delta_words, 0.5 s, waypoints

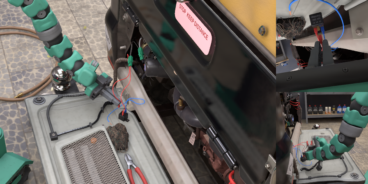R -8 1158 1347, 79 36 -49, 53 -1 85, 5. Camera 1242, 4 63 77, 100 -6 0

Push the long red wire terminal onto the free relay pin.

R right 9 down 6 near 9 ccw 1 close 5
